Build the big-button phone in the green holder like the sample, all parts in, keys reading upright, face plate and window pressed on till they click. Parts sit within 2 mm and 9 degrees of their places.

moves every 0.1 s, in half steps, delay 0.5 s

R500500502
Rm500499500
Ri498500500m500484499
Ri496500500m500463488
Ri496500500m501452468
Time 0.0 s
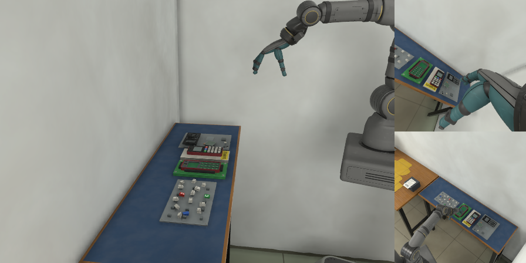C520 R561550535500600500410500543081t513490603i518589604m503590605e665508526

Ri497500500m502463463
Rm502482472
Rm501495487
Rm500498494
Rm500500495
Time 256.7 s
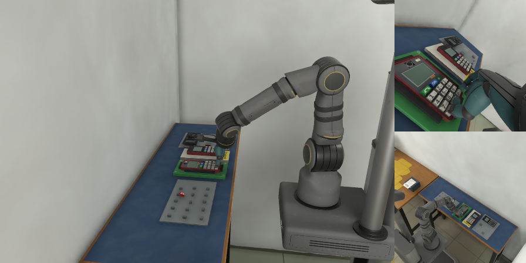C520 R518626517486599503516500599010t514523591i514556592m505536562e592543484

R429504366505486553500i500499500m500500499
R429514368503486553500t500500501i500499500m500500501
R436528379503486549500i500500501
R444538398502488542500
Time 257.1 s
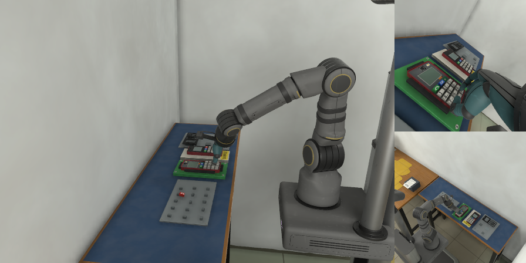C520 R514622509477597503513500599007t514526590i515554591m505536560e595544479

R457542425501490532500
R469540451498494524500
R482526476499496514500
R491514491
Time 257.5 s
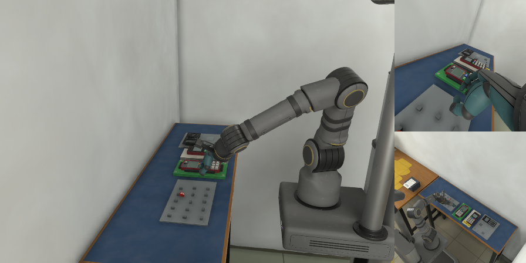C520 R501621488450586504506499600007t515525590i515553591m506536560e596549464

hold
hold
hold
hold
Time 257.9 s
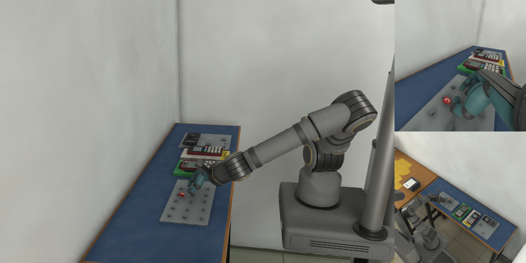C520 R493627473433574502501498600007t515525591i515554592m505536562e596560450

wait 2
R492500501500496496500
R484500502501490492500
R480502502501488490500
R482502502501488490500
hold
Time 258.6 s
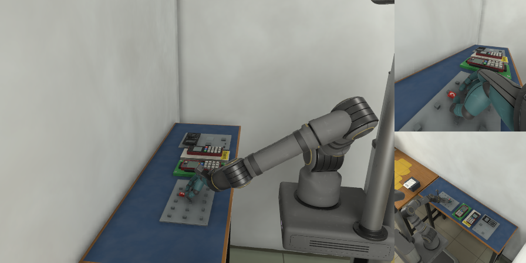C520 R492629471430572501500498600007t515525591i515554592m505536562e596562447

R494500501
hold
hold
hold
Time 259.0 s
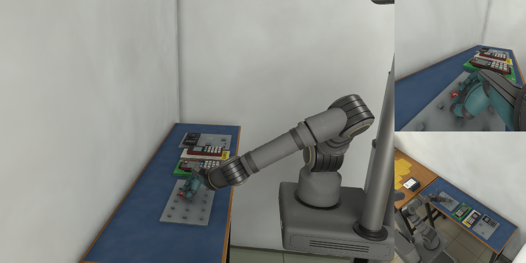C520 R489629471433575498495498600007t515525591i515554592m505536562e594561449

Rt500505500i501494500
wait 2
Ri500494500
Rt500502500i500494500
Rt500498499i500499499
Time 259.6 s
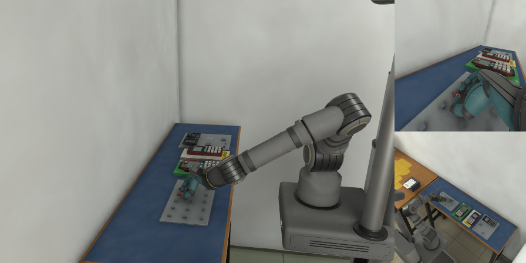C520 R488630471435576497492498600007t515525591i515554592m505536562e592560449

Rt500501498i500498498m500500499
Rm500500498
Rt500503499i500497499
Rm500500498
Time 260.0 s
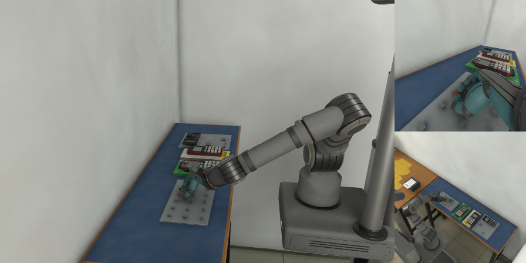C520 R489630471435576497492498600000t515530591i516548592m505536562e592560449

Rm500500498
Rm500500498
hold
hold
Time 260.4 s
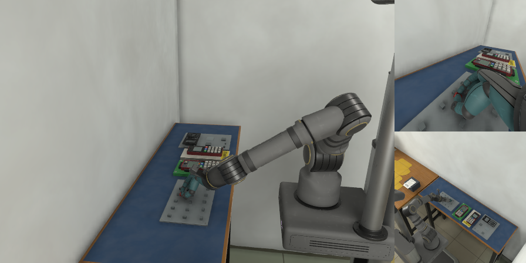C520 R489630471435576497492498600000t514528590i516546592m506536561e592560449

R501486510494494497500
R502474522488486495500
R498462544477468488500
R494464562470452481500
R491472565470446479500
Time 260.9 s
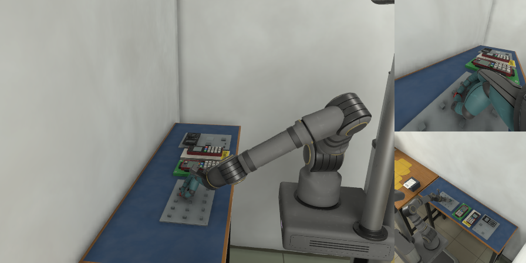C520 R489630471435576497492498600000t514528590i516546592m506536558e592560449

R492482563474450479500
R492488556480456482500
R492486556482460482500
R494484558484458482500
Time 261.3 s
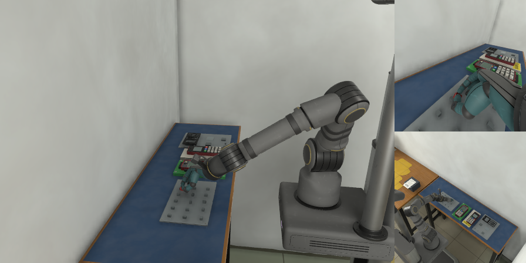C520 R489625475439578484482506598000t514529591i516546592m506536558e593554456

R500486564488452481500
R507490571492444481500
R512494578494440479500
R522496587504432484500
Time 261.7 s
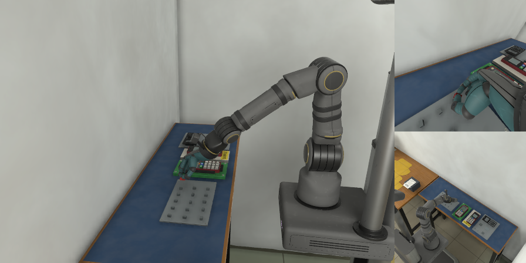C520 R488623483455580460459522589000t514529591i516546592m506536558e590543484

R538498600517420490500
R554500602532416503500
R565504595539422514500
R561510572534436521500
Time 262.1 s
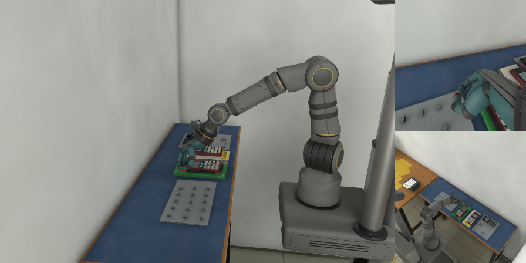C520 R489621494480580444439535571000t514529591i516546592m506536558e587543491

R549518551526452521500
R531518531517470516500
hold
R505506507
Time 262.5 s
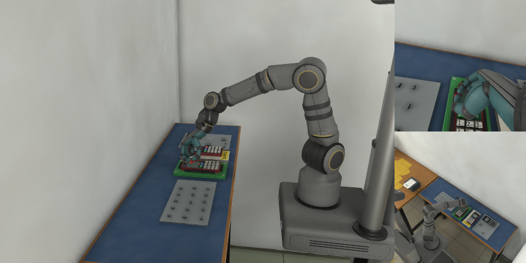C520 R496621510508586450415532542000t514529591i516546592m506536558e581544492

R502502502502498500500
hold
hold
hold
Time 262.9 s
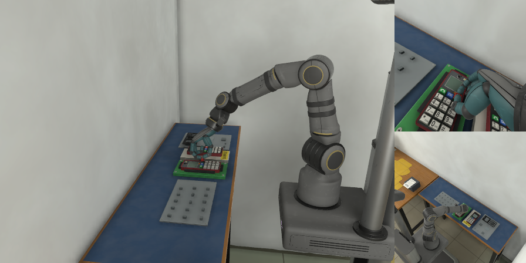C520 R504623519509593466404517522000t514529591i516546592m506536558e587543497

hold
hold
R498506502502506500500
R498512502504510500500
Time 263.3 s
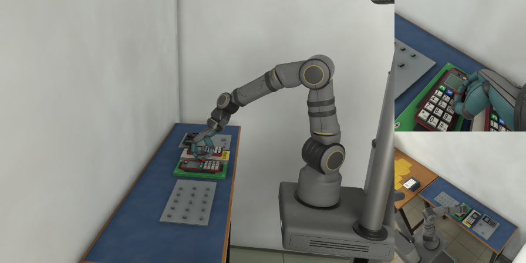C520 R505624520509594467403516520000t514529591i516546592m506536558e588543497

R498514502
R498510500
R496506498502502500500
R494504495
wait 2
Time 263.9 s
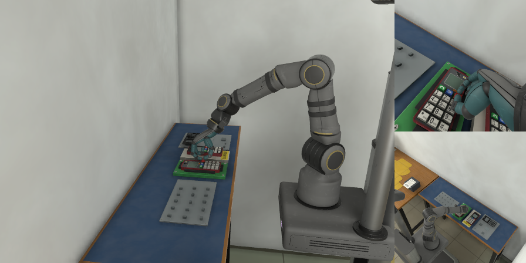C520 R505625520508594468404516524000t514529591i516546592m506536558e588543497

hold
Rt501502500
Rt500501500i500499500
Rt500499500i500501500
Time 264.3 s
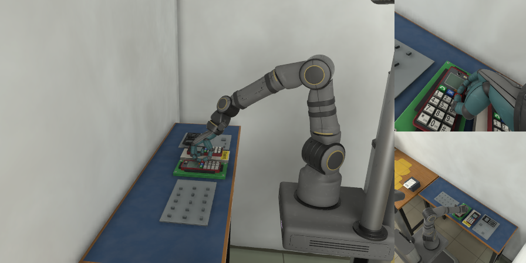C520 R504626520507595469405515525000t514529591i516546592m506536558e588543497

Ri500502500
Rt500497500i500503500
Rt500496500i499507500m500500502
Rt500498500m500500503
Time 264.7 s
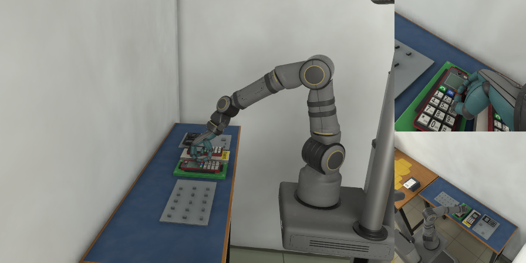C520 R504626519507595469405515525000t514528591i516546592m506536558e588543497

Rt501500500m500500503
Ri500501500m500500502
Rt500501500m500500502
hold
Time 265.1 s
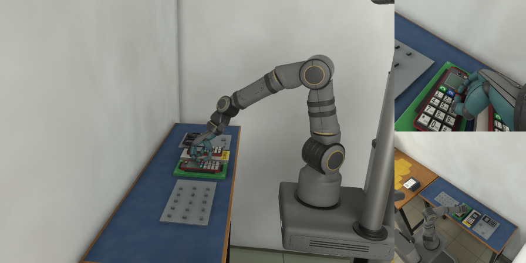C520 R504626519507595469405515525002t514527591i516548592m506536558e588543497

hold
R501484506504498500500
R505470515512496499500
R513456531530490497500
R519454548547484497500
R526464563559480498500
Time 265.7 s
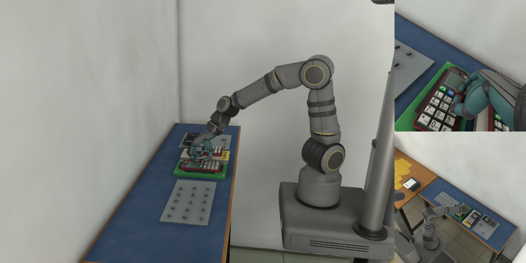C520 R504626519507595469405515525005t514526591i515553592m506536562e588543497

R527480571562480498500
R524500561552484499500
R516510544540488500500
R508512525522492500500
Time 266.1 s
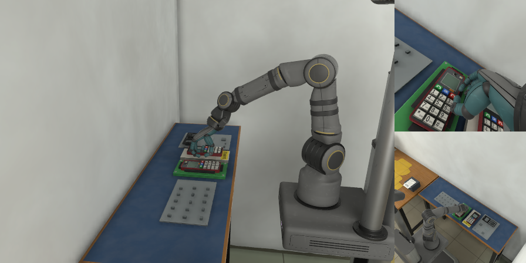C520 R505622523509597479404514524005t514526591i515553592m506536562e591542498

hold
hold
hold
hold
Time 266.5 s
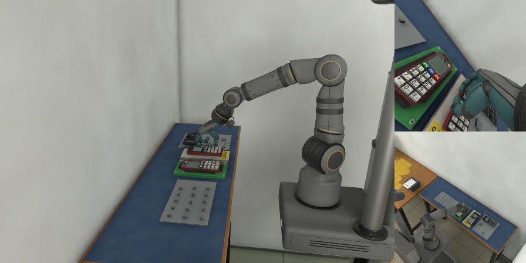C520 R509618533510599509402508518005t514526591i515553592m506536562e599542501

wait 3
Ri500501501
Rt501494506i499508508m499501510
Rt500481513i500522513m498509526
Rt501469513i501531511m498533540
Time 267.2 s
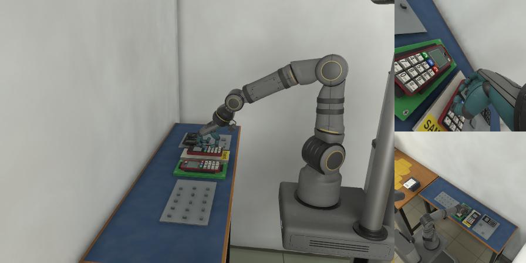C520 R510620537509598519401506515005t514526591i515553592m506536562e600542501

Rt500471507i503527504m499551533
Rt498481500i503514499m500540517
Rt498490498i503506498m500524502
Rm500511499
hold
Ri500501500
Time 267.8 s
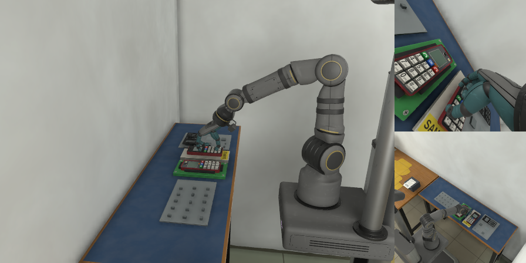C520 R510620537509598519401506515049t515504605i515579606m503552597e600542501

Ri499500500m500496500
Ri497500500m500473496
Ri496499500m501453478
Ri496500500m502455464
